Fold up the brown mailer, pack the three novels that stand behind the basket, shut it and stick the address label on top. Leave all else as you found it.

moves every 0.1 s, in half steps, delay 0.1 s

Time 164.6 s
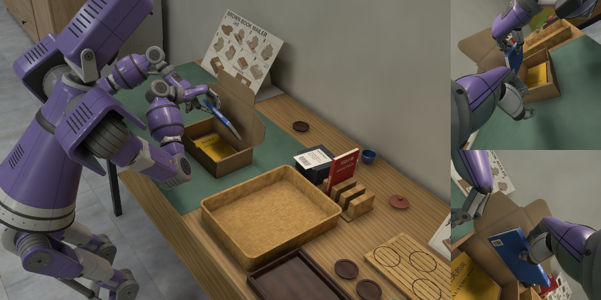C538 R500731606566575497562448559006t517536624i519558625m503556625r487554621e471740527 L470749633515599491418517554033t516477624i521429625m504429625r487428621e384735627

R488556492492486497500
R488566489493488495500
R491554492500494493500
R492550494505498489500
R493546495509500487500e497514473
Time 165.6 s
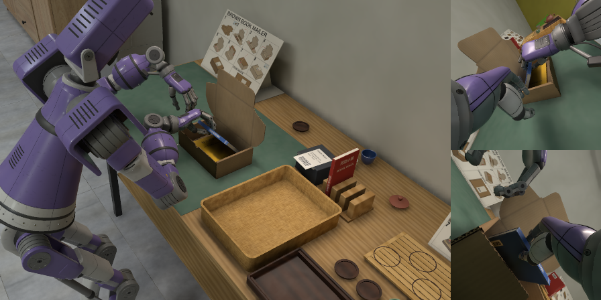C538 R497753604577564505549437560006t516536624i520558625m503556626r487554621e468748514 L470749633515598491418517554033t516477624i521429625m504429625r487428621e384735627

R500500500500500500500
R500498500499500502500t499530486i499480491m502491495r501496499
R497500498501500513500t499511497i500493498m500497499r500499499
R495504494502498526500t500499500i501500500m499500500r500501500
R493508493503498531500t501499500i504501500m499501500
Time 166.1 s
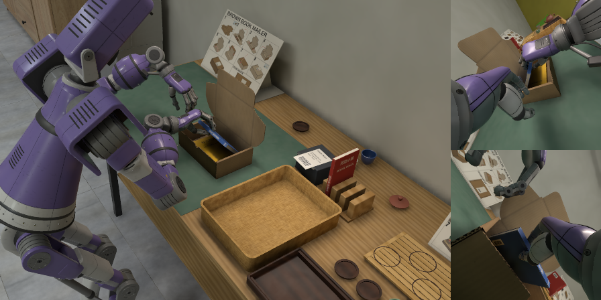C538 R497753604575566506551437559007t515536624i516558625m504556625r488553621e468748514 L470749633515598491418517554033t516477624i521429625m504429625r487428621e384735627

R496510492503500531500t501499499i501502500m499502500r500502500
R497510493502500528500t500499499i500503500m500503500r500503500
R499510494502500528500t500497499i500506500m500507500r500508500
R501510496502500528500t499491500i501510500m501511500r500510500
R501512496503500527500t499484500i501514500m501515500r500513500e505500496
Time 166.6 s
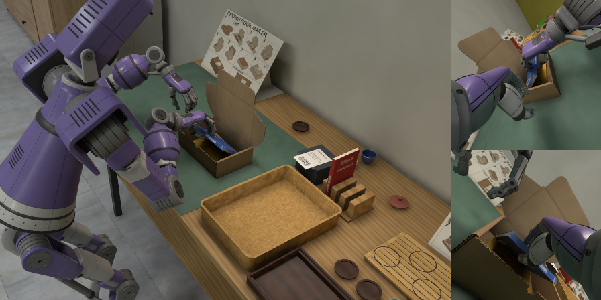C538 R495756602555583508565452558015t516531624i520562626m503560626r487558621e466749512 L470749633515598491418517554033t516477624i521429625m504429625r487428621e384735627

R502512497503498524500t499479499i501516500m501517500r500515500e505498496
R504512498501498523500t499476498i500516500m501517500r500519500e502500497
R502514497501500523500t499481498i500510500e499500497
R501514498502500521500t499487499r500509500
R499516497502500518500t500494500
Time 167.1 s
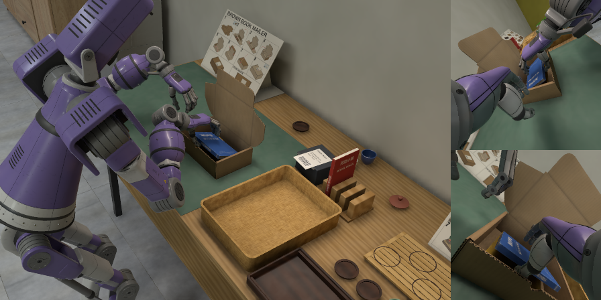C538 R495760601535593511574466558066t515503623i521584626m504584626r487583622e466749511 L470749633515598491418517554033t516477624i521429625m504429625r487428621e384735627

R501516498501500516500t500499500
R499518497501500513500t500502500
R499516497501500513500t500504500
R501518496501500513500t500506501
R501516498500500510500t500506501
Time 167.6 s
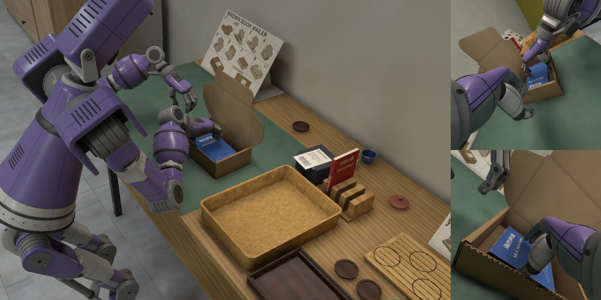C538 R494764601521597512578476558069t515501623i521585626m504586626r487586622e466750510 L470749633515598491418517554033t516477624i521429625m504429625r487428621e384735627

R501512498501500506500t500505501
Rt500504501
hold
hold
R500472500t500499500i500495500m500494500r500494500
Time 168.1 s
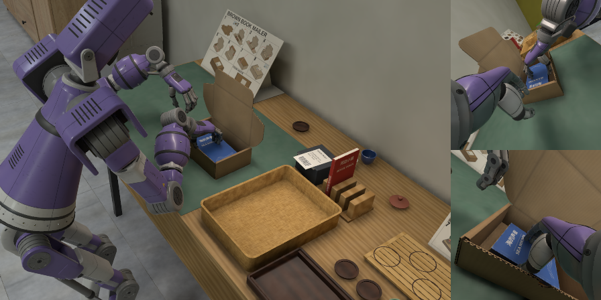C538 R494767601516598512579479558063t515507625i521585626m504586626r487586622e465750509 L470749633515598491418517554033t516477624i521429625m504429625r487428621e384735627

R500448500i500490500m500489500r500489500
R504448498503502499500i500489500m500488500r500488500
R511468491503506499500i500488500m500487500r500488500e513492502
R527478475509514501500t501505500i500498500m500499500r500495500e528492481
R542482461514524500500t501521498i500492498m500497498r500497500e528494466
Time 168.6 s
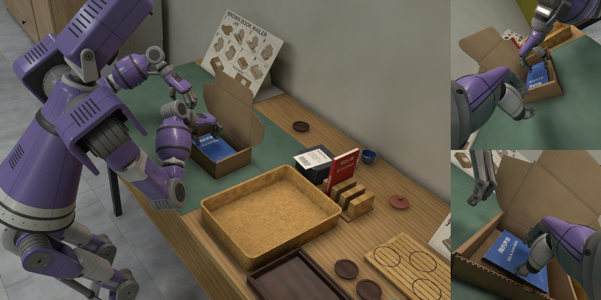C538 R495757599517598514581478555050t515506625i521572626m504571626r487571622e467749511 L470748633515598491418517554033t516477624i521429625m504429625r487428621e384735627

R550486452519530501500t500504500i500495500m500496500r500497500e514502459
R554484450522532500500t500503500m500495500e502508462
R558482448522532500500t500503501e497510462
R558482448522532500500t500508500e486512468
R557482449522532500500e482512473
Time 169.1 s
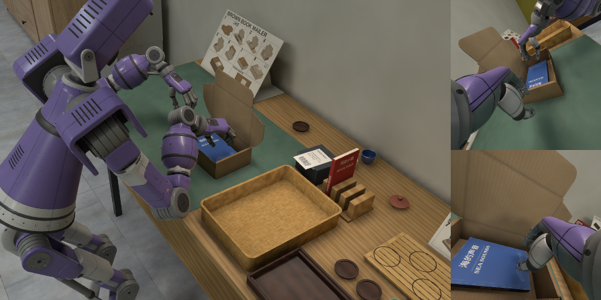C538 R509752587522594526592471528033t515518625i521567626m504567625r487567622e471749502 L470749633515598491418517554033t516477624i521429625m504429625r487428621e384735627

R556486447523532499500t500505500
R558486448523532499500t501516496i500492497m500495498
R560486449523530499500t500503500i500500499m500499500
R562488448523530499500i500502500m500501500
R565490448524530500500e498502479
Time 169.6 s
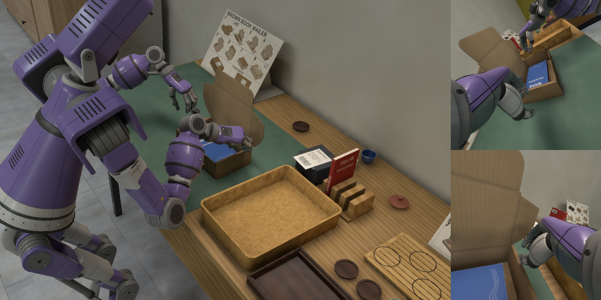C538 R525748574530587538595469495018t515531623i521563624m504565625r487567622e467752495 L470749633515598491418517554033t516477624i521429625m504429625r487428621e384735627

R570492449526530498500e501500481
R573492451524530497500e501500484
R574492454525528495500e500500490
R577492451527528497500e502498494
R577494451528528495500e502498497
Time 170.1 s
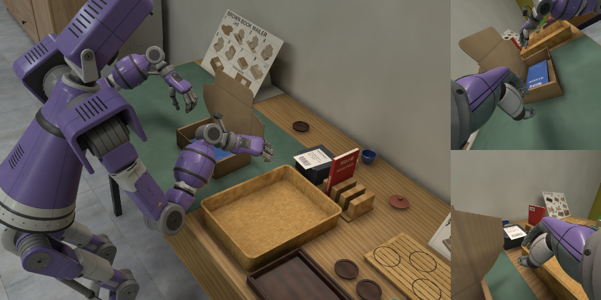C538 R543746562543577547589472464025t515527625i521567625m504567625r487567622e467752490 L470748633515598491418517554033t516477624i521429625m504429625r487428621e384735627

R579492453528528495500e506496502
R579492453528528495500e508496506
R577492451528526495500e512494508
R579494450528526495500e514494512
R581492449528526495500e519492515
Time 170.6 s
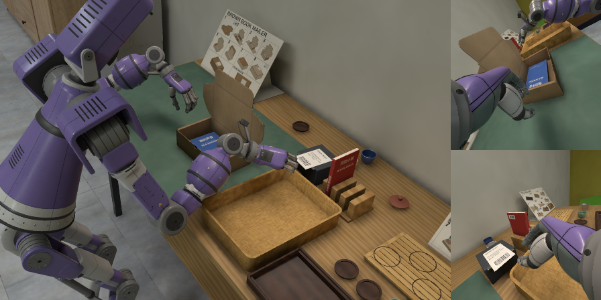C538 R564743549557563553577482439025t515527625i521567625m504567625r487567622e469751491 L470749633515598491418517554033t516477624i521429625m504429625r487428621e384735627

R584492449529526493500e521488519
R581494449529526493500e524484519
R582494448529526493500
R579494450528524495500
R550496469517516497500
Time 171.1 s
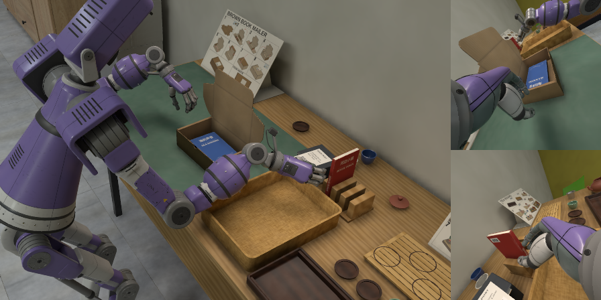C538 R586741536572546552560497420025t515527625i521567625m504567625r487567622e475747495 L470748633515598491418517554033t516477624i521429625m504429625r487428621e384735627

R521498488
hold
hold
R500500500
hold
R508504506
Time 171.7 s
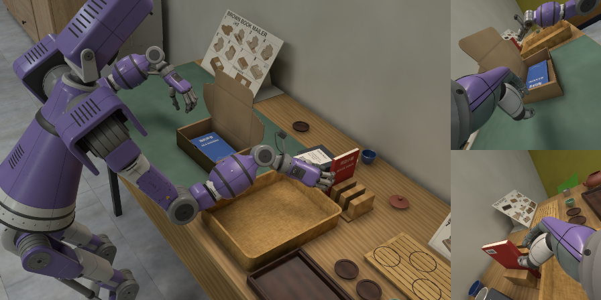C538 R591741533575543551556500417025t515527625i521567625m504567625r487567622e478746497 L470749633515598491418517554033t516477624i521429625m504429625r487428621e384735627

R523512516
R535520524
R538522526
R528516519
R513508509
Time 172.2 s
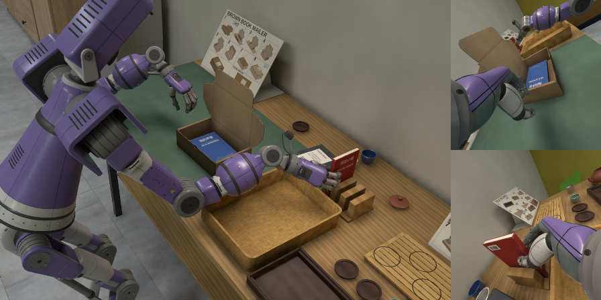C538 R598744538575543551556500417025t515527625i521567625m504567625r487567622e481742502 L470749633515598491418517554033t516477624i521429625m504429625r487428621e384735627

hold
R500500500
hold
Rt500506500i500496500m500496500r500495500
hold
Ri500496500m500496500r500495500
Rt500505500i500496500m500496500r500495500
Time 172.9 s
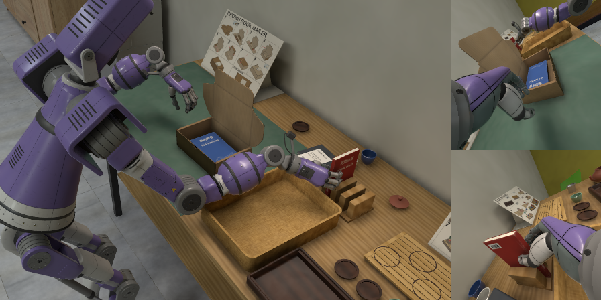C538 R599745538575543551556500417018t515531625i521564625m504564625r487564622e482741503 L470749633515598491418517554033t516477624i521429625m504429625r487428621e384735627

Rt500505500i500496500m500496500r500495500
Rt500505500i500496500m500496500r500495500
Rt500500499i500495500m500496500r500499500
Rt500500499i500501500m500495500
Rt501511496i500496498m500499499r500498499
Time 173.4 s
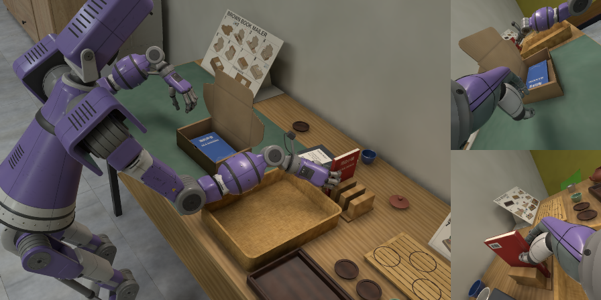C538 R599745538575543551556500417010t515534625i521559626m504559625r487559622e482741503 L470748633515598491418517554033t516477624i521429625m504429625r487428621e384735627

Rt503529489i499488495m500496497r501496498
Rt505541480i499479491m500492495r501494498
Rt506542477i499477489m500488494r501493497
R497486498t505540478i497476489
R490460493e502502487
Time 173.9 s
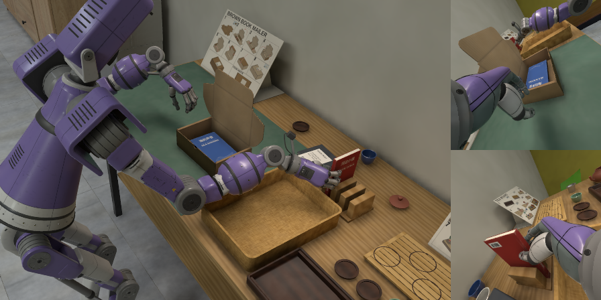C538 R599745538575543551556500417007t516537624i524559625m504559625r488558622e482741503 L470749633515598491418517554033t516477624i521429625m504429625r487428621e384735627

R480436486i498476488e501504481
R469426478t505540477e498506479
R462424474e495506479
R461428473e495506479
R462440481498498499500e495506482
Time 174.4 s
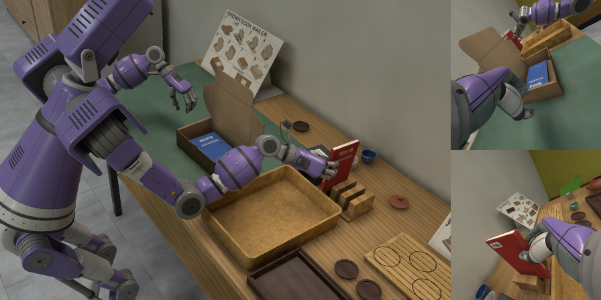C538 R593731534575543551556500417006t516537624i523558625m503558624r488558621e482742499 L470748633515598491418517554033t516477624i521429625m504429625r487428621e384735627

R465456498493494495500
R464466517484490491500m502489495r500496498
R453466529476486488500
R443462536473482486500
R435458540470480484500e491506474
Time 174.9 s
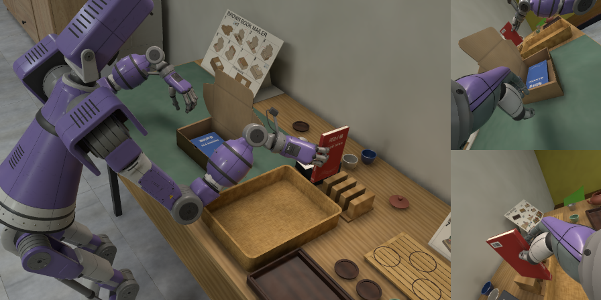C538 R583719535574544551561489421006t516537624i523559625m504558624r487557621e480744495 L470749633515598491418517554033t516477624i521429625m504429625r487428621e384735627

R431460540470480484500e494504474
R427460542470482484500e495504479
R420462542470482484500e494504484
R412460543470482484500e495504487
R404464540471484485500t503540478i497475488r501496499e493504493
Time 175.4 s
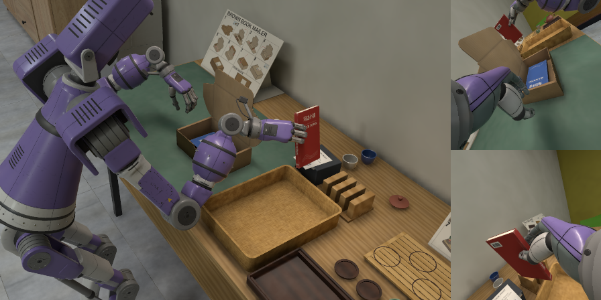C538 R564709546572548550569461439006t517537624i523559625m504558625r487557621e478745490 L470749633515598491418517554033t516477624i521429625m504429625r487428621e384735627

R399468540474486485500e493506500
R397474536476488486500e489508505
R394480536476488486500e488510511
R396488538476490486500e486510517
R396498542473490486500e485510521
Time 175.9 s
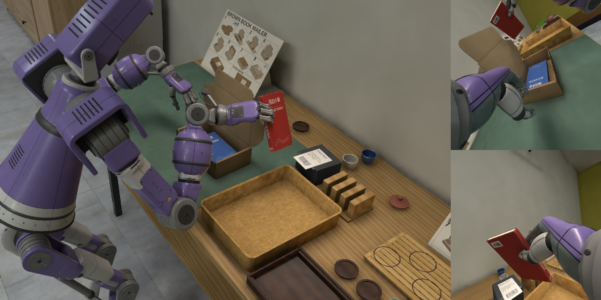C538 R541702554572550547569441457006t516537624i521559625m504558625r488557621e476747490 L470749633515598491418517554033t516477624i521429625m504429625r487428621e384735627

R408504546471488489500e487506525
R425512548470486491500e493504524
R441518549466486493500e499500526
R452522552465486495500e502498528
R458524554465486495500e503494531
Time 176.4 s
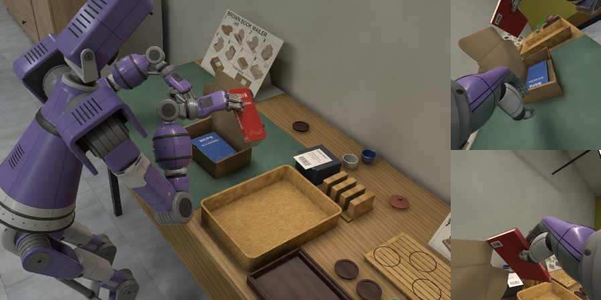C538 R517704566573555541565426485006t517537624i521559625m504558625r488557621e474748497 L470749633514599491418517554033t516477624i521429625m504429625r487428621e384735627

R465528554463486497500t502539478i499474487e503494531
R468530553463486497500e503494531
R471530553464486499500e504492532
R474532552464488499500
R476534552464488499500
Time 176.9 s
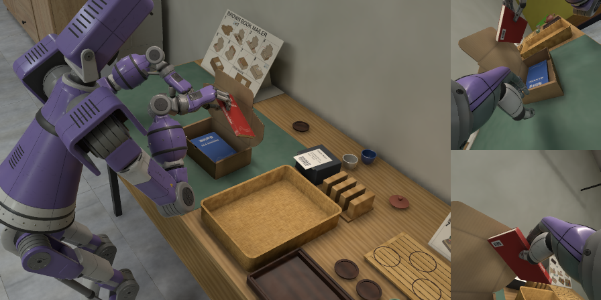C538 R508711580570565529563424517006t516538624i519559625m504558625r488556621e474747505 L470749633515599491418517554033t516477624i521429625m504429625r487428621e384735627

R476536552464486499500
R476536552463486501500
R478538553463488501500
R480540554463490501500e500484542
R479546558463490501500t501538479i500473487e497482547
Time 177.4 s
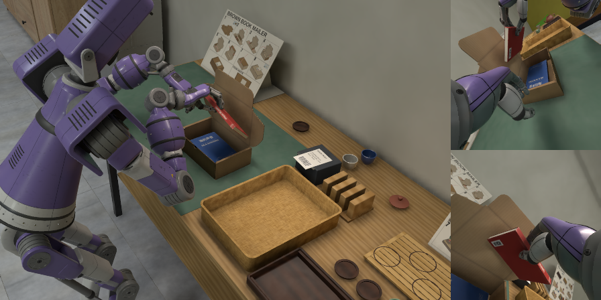C538 R502721593568572514560435547006t516538624i519559625m504558625r488556621e473744515 L470749633515599491418517554033t516477624i521429625m504429625r487428621e384735627

R481546562463492501500e491482552
R486538551471494504500e488486545
R492518526484496501500
R498504506
R498500499500500500500
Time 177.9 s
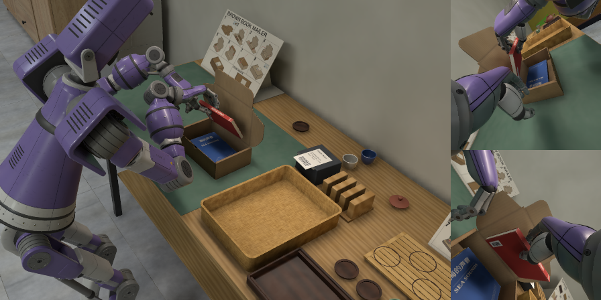C538 R498731605566575498557451566006t516537624i522559625m504558625r488557621e472740525 L470749633515598491418517554033t516477624i521429625m504429625r487428621e384735627

R500500500
hold
R498512499503502499500
R495538497508510498500
R493554495512512496500
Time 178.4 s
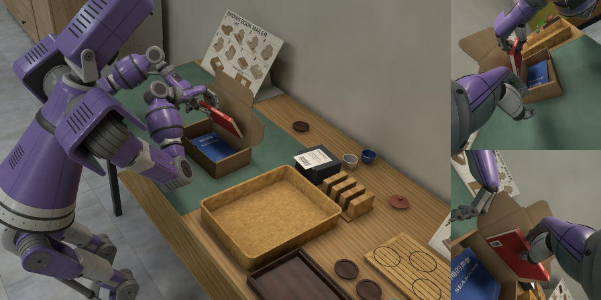C538 R498732605566575498558451566006t516537624i522559625m504558625r488557621e471741525 L470748633515598491418517554033t516477624i521429625m504429625r487428621e384735628

R491552496512508494500
R493542495511504491500
R493538495511502488500e495512475
R493538495510500485500e498512474
R493536495511498484500e498512474
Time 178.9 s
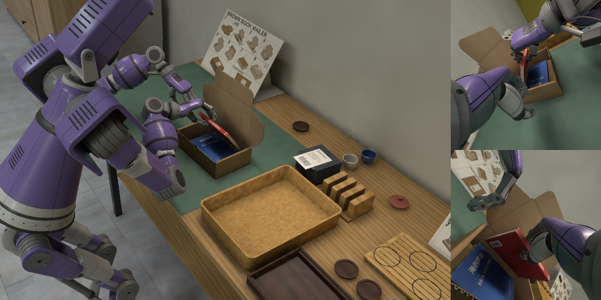C538 R496744604571571501558441556006t516537624i522559625m504558625r488557621e467746520 L470748633515598491418517554033t516477624i521429625m504429625r487428621e384735627

R496530495509498487500
R497516498
hold
hold
hold
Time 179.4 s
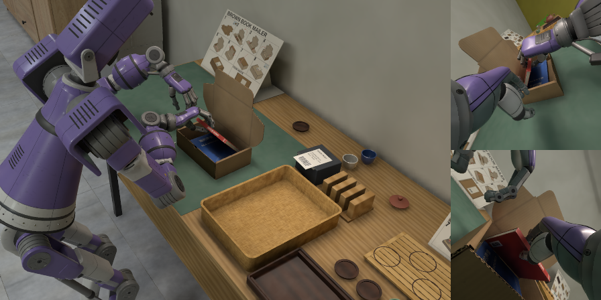C538 R495750603576564506552433553006t516537624i522559625m504558625r488557621e466748515 L470748633515598491418517554033t516477624i521429625m504429625r487428621e384735627

R499502494501498513500t499521492i499486494m500494497r500498499
R496504492500496524500t501500500i500499500m500499500r500499500
R494506491501496530500t500499500i500501500m500501500r500501500
R496508492501496530500t500500499i500502500m500502500r500502500
R497510493501496530500t500500499i500503500m500503500r500503500
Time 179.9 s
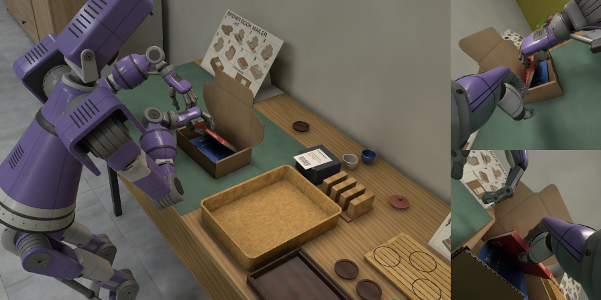C538 R494751602565576508561442554011t516534625i522560626m504559625r488558621e466749514 L470748633515598491418517554033t516477624i521429625m504429625r487428621e384735627

R499510494501494527500t500499499i500503500m500503500r500504500
R501512496501494527500t499492499i500509499m500508500r500508500
R502512497499496526500t499485499i499513499m500513500r500513500
R502512497500496524500t499478499i499516500m500517500r500515500e505498496
R501512498500496524500t499475498i499517500m500518500r500516500e506498495
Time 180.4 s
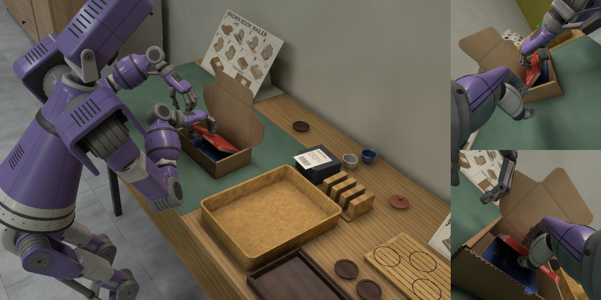C538 R493755601544589510571458557033t515523624i521572625m504570625r488569621e465750512 L470749633515598491418517554033t516477624i521429625m504429625r487428621e384735627

R504514498501496523500t499478498r500514500e503498495
R503514499501498520500t499485498i500506500e501500496
R501516498500498517500t501493499
R499518497501498516500t501498500
R499518497500498514500t501501501
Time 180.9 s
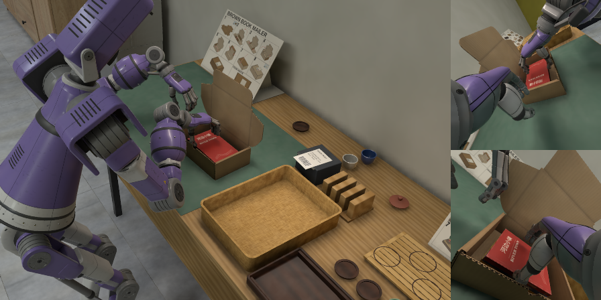C538 R493758601527596512576471559072t515498622i521586625m504585625r488586621e466749511 L470749633515598491418517554033t516477624i521429625m504429625r487428621e384735627

R499518497501498513500t500503501
R499518497500498510500t500505500
R499516497500498510500t500506501
R500510500t500506501
Rt500505501
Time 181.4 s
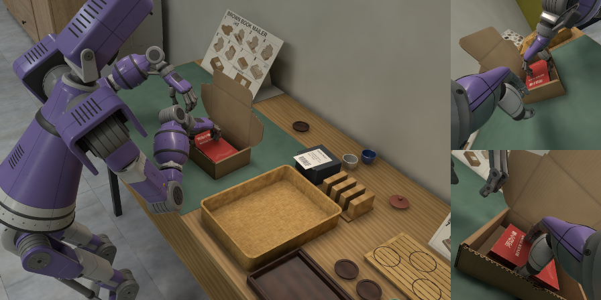C538 R492763600516598513577479560066t515504623i521586625m504585625r488586621e466750509 L470749633515598491418517554033t516477624i521429625m504429625r487428621e384735627

hold
hold
R501474498i500497500m500497500r500497500 L504500476498510499500
R503448499t500501500i500491500m500492500r500491500 L510500454497522501500
R506426502502500497500i500487500m500488500r500488500 L513504439497530501500
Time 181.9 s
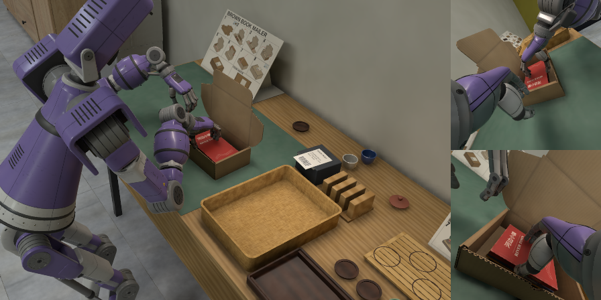C538 R493760600516598513577479560061t515508624i521584625m504584625r488584621e466750510 L471749630514598489420518558033t516477624i521429625m504429625r487428621e384735627

R510422502503500495500i500488500m500488500r500488500e523480526 L514510441500530500500
R516412501507500493500t500502500r500493500e531476526 L512518445500530500500
R520404502508500491500t500515500m500500499e531472529 L511518449503528499500
R520398502510500490500t500503500m500499500r500499500e530468533 L507514466502518501500
R520398502507500490500t500506500i500497500m500496500r500497500e531464536
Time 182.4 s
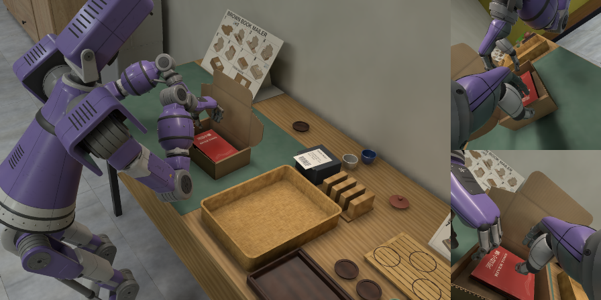C538 R497738601522596518576472558041t515515624i521571625m504572624r488571621e472745516 L474752616511599487438517576033t516477624i521429625m504429625r487428621e391737625

R522398500507500490500t500506500m500497501e537456535
R523398502507500490500t500507500i500499500m499500500e557440527
R523402502506500492500t501520496i500490497m500496498e576420514
R525404503505498493500t500501500i500499500m500498500e581408505
R530416506503498495500t500500501i500501501m500501501e570410500
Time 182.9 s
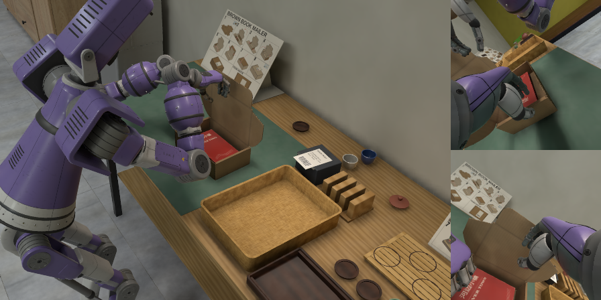C538 R503711601530592524573462557022t516529623i521564624m504568624r488568621e485731524 L474752615510599486438517577033t516477624i521429625m504429625r487428621e392737624

R533436513503498495500t501509498i500496499m500497500e557420495
R538450519t500500501i500502501m500500501e546426490
R541464521t500505499i500498499m500497499e537434489
R530480513t499494501i500505501m500501500e523460492
Rt499497501m500501500
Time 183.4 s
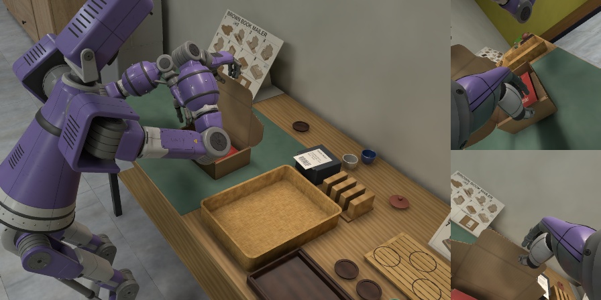C538 R512697605532591525571459557020t516530623i521564625m504566625r488568621e499710522 L474752615510599487438517577033t516477624i521429625m504429625r487428621e392736624

hold
R500498500500500500500
R500500500
R502504501t500504500i500498500m500498500r500498500 L500504500t499497500i500502500m500503500r500502500
R509520508t500506500i500496500m500495500r500495500 L502524501t499495500i500504500m500505500r500504500
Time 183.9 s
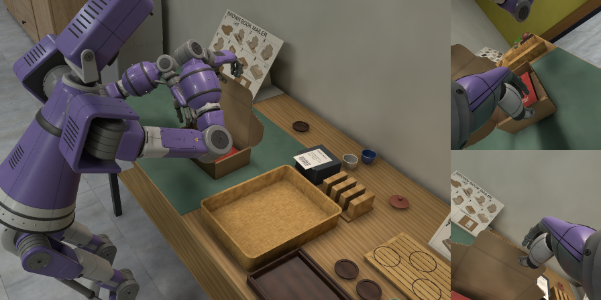C538 R512697605532591525571459557026t515527625i521567625m504567625r488568621e500708522 L474752615510599487438517577033t516477624i521429625m504429625r487428621e392737625

R517536514t500506500i500496500 L505544503i500504500m500505500r500504500
R520540516t500505500i500496500m500495500r500495500 L507548505t500496500i500504500m500505500r500504500
R517536514t500505500i500496500m500495500r500495500 L505542503t500496500i500504500m500505500r500504500
R510522507t500505500i500496500m500501500r500495500 L502524501t500496500i500504500m500505500r500504500
R502508501501500498500t500505500i500495500m500502500r500495500 Lt500496500i500505500m500505500r500504500
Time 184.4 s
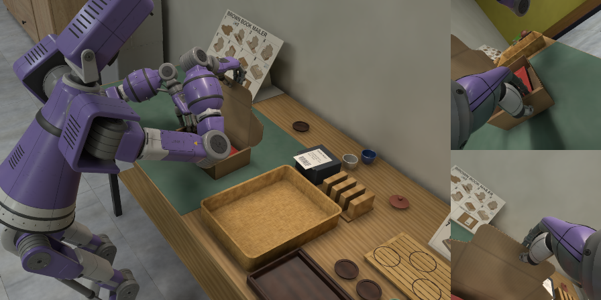C538 R516705609532591525571459557011t515535625i521561625m504560625r488561622e499712521 L475762616510599486438517577020t515471624i521435625m504437625r487434621e391739623

R497502498511500488500t500505500i500495500r500495500 L500500500t500496500i500505500m500505500r500504500
R495502497520500478500t500505500i500495500r500495500 Lt500496500i500505500m500505500r500504500
R493504495526500469500t500501499i500495500r500500499 Lt500496500i500505500m500505500r500504500
R493506495526500467500t500502499i500498500r500498499 Lt500496500i500505500m500506500r500504500
R492506494524500468500t502519493i499491496m500495498r500496498e494532459 Lt500501500i500505500m500500499r500504500
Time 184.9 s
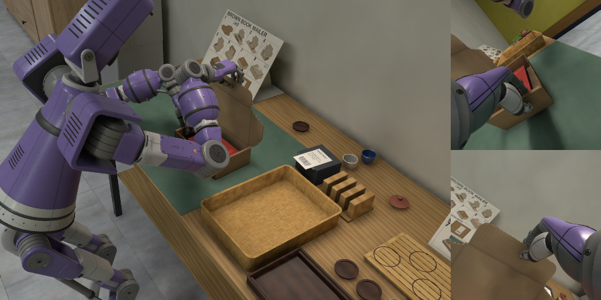C538 R516705608546581537563441550007t515537625i521556626m504563625r487558622e498718516 L475762616510599486438517577008t515466625i521443626m504443626r487441621e391739622

R491508492524500468500t504535484i499482492m500491497e492532458 Lt500498500i500501500m500502499r500506500
R490508490526500469500t507544474i498475487m500488495r501493497e488534460 Lt502482494i499509496m500506497r500508500
R486508488527500468500t506542475r501492497 Lt504467485i498517492m501511495r501504498
R485508487527500468500 Lt506458476i498522488m501513493r502507497
R485508487528500466500 Lr502509496
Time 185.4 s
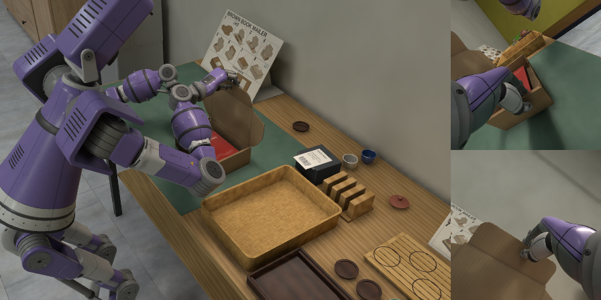C538 R513707606565556552544417535000t515541624i522555625m503557624r487558622e495726506 L475762616511599487438517577004t515464624i520445625m504445625r487444622e391739622

R487510486529500464500r502491496e480530469 Li500523488m501514493r501507497
R487512486529502464500e482526473 Lt506461478
R487512486529502464500 Lr501507497
R486514488527502465500
R487520486523500470500
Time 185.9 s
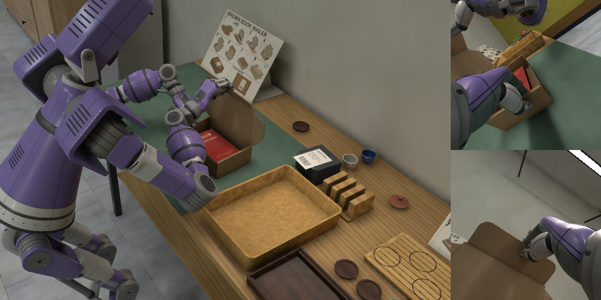C538 R510709603576523561518403514000t515541624i522555625m503557624r488558622e490734499 L475762616510599487438517577003t515463624i520445625m505445625r488444622e391739622

R484528484520500475500
R486536485513502485500
R489544488508502491500
R496552495t505538477m501492496
R503554499e492508502
